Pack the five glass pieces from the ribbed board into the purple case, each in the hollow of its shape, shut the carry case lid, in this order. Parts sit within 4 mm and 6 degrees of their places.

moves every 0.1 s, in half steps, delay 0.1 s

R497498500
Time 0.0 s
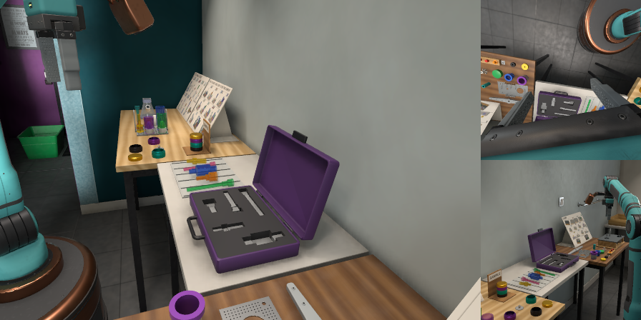C521 R426518380500600500432500573110

E501509
E505533
E510567
E516601
E519626
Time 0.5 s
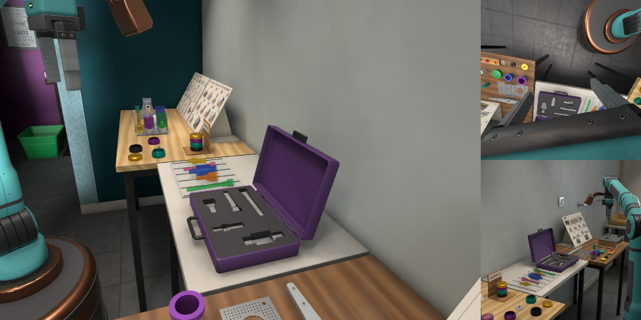C521 R426518380500600500432500573110

E520635
E519626
E516602
E510566
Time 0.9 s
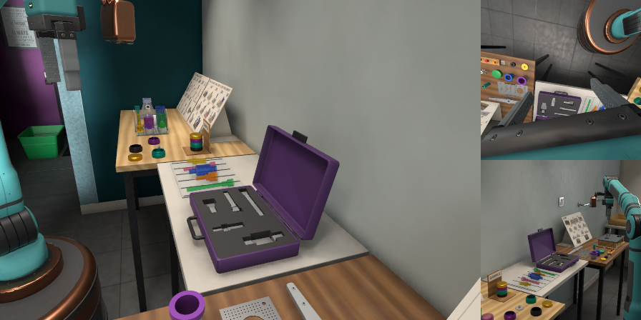C521 R426518380500600500432500573110

hold
hold
hold
hold
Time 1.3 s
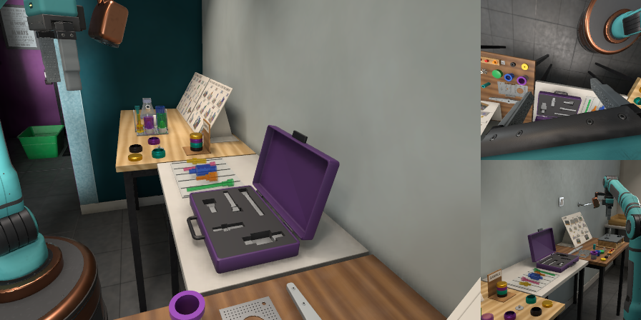C521 R426518380500600500432500573110

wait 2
R500504508500500500460
R505512521500502500460
R514526543500504500460
R522540567500506500465
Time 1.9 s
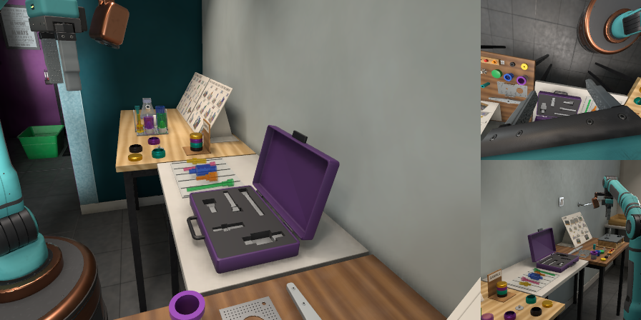C521 R427519381500600500432500573083

R535558595500508500500
R544574615501510499500
R550584630501512499500
R551590637501512498500
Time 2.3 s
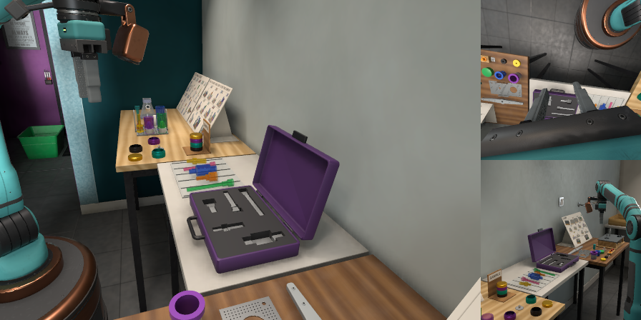C521 R432528394499600500435500576048

R552590640501512498500
R554590641501512498500
R555590641501512498500
R554592641501512498500
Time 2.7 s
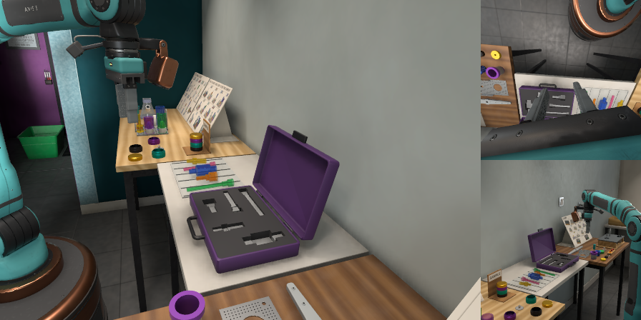C521 R441542416499600500440500580048

R554592643501512498500
R554592643501514498500
R554590642501514498500
R555590640501514498500
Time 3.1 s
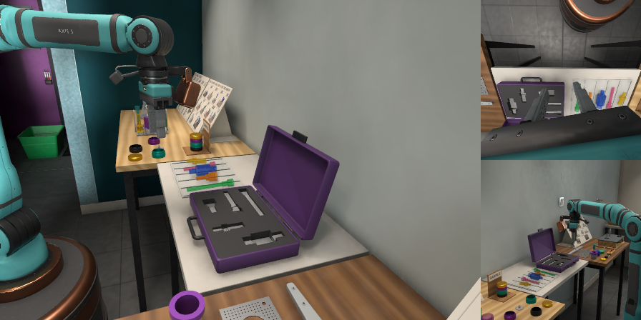C521 R450558439499600499446500584048

R554590641501514498500
R555592642501514498500
R555592642501514498500
R555592641503514499500
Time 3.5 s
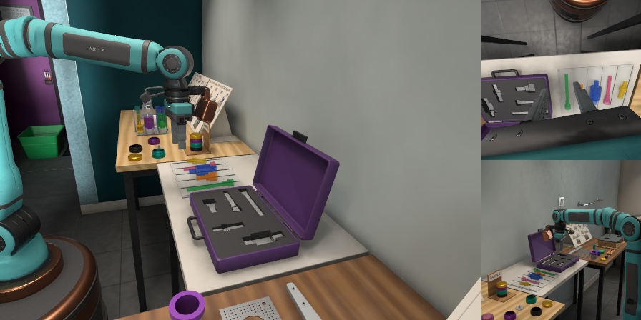C521 R459573461500600499452501588048

R555590638503514499500
R554588636503514499500
R547578621501514498500
R540566603500512500500
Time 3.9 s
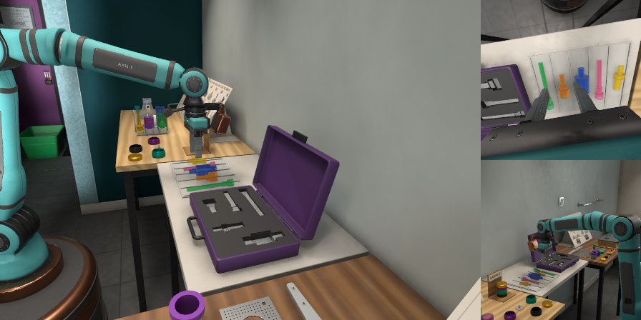C521 R468588483500600500459500591048

R529548575500510500500
R520532551
R511516528
hold
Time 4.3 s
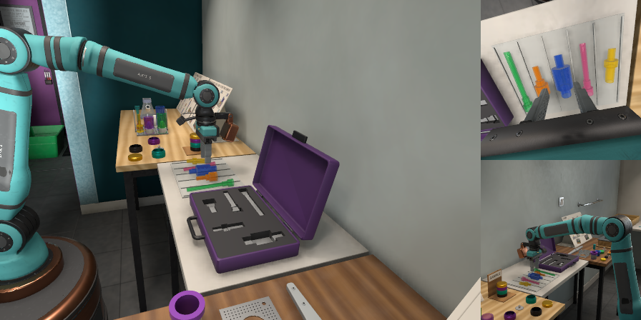C521 R474597498499600499465501594048

R499498504
hold
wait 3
R496494499
hold
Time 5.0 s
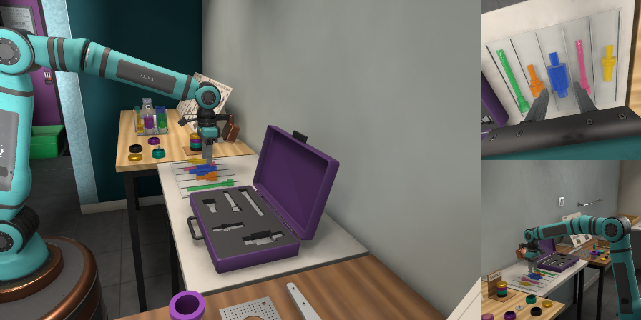C521 R475598499499600500465500594048

hold
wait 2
R498506499501502498500
R497516497
R497532497
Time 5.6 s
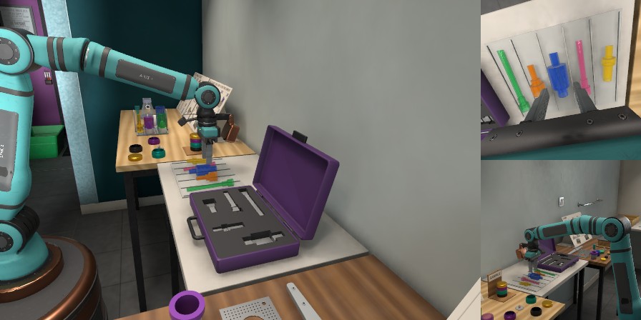C521 R474598499500600500465500594048

R497542497500502500500
R499542497
R498532499
R498518499
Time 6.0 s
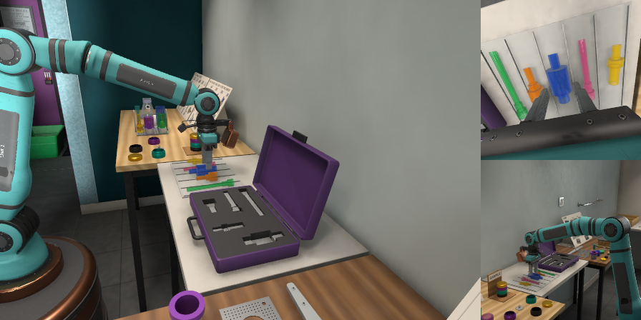C521 R474604499500600500466500594048

hold
hold
R498498499500500500490
hold
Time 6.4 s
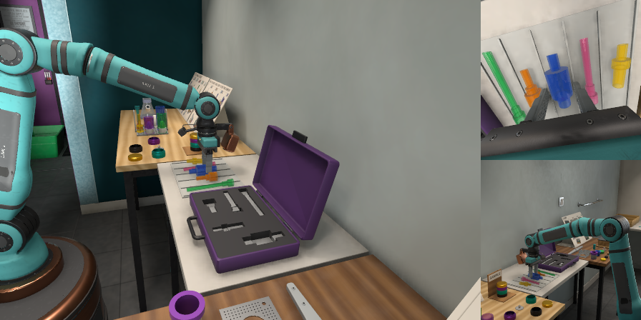C521 R474607498500600500467500594048

hold
R497498501500500500495
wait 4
R498486499500500500492
R496474499500502500500
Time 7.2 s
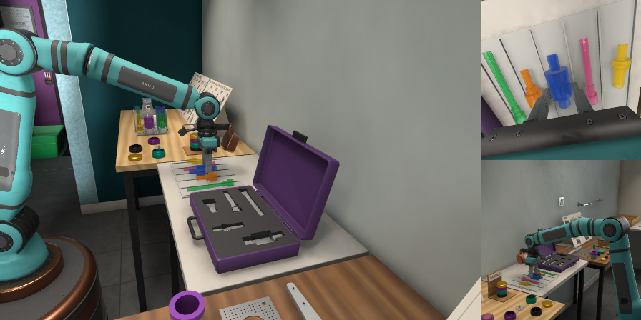C521 R474607498500600500467500594040

R499456491500508500500
R500442483500516500500
R504438463500534500500
R509442446501552498500
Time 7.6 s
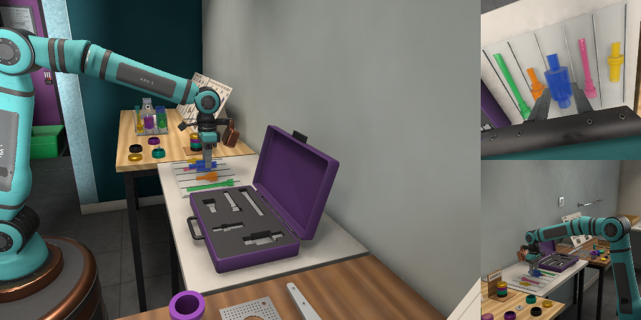C521 R475601497500600500471500596040

R512452425501572498500
R517458410500586500500
R519466399498594500500
R522472395498596500500
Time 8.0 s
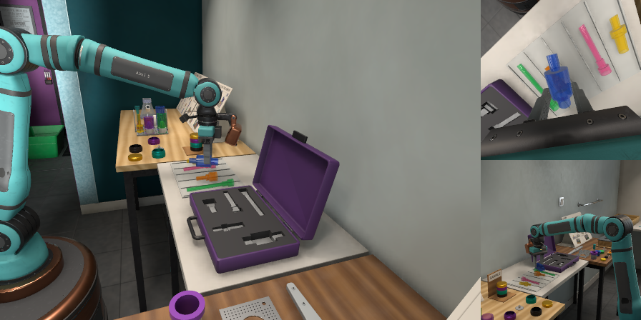C521 R477593485500600501511499599040

R526476394498596500500
R528480392500598500500
R533484389500598500500
R536486388499598498500
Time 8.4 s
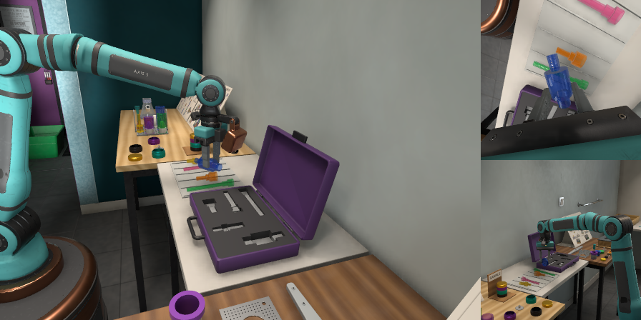C521 R482590468500600501561500579040

R540488388497596500500
R542488386497594500500
R545492386497594501500
R548496385500594500500
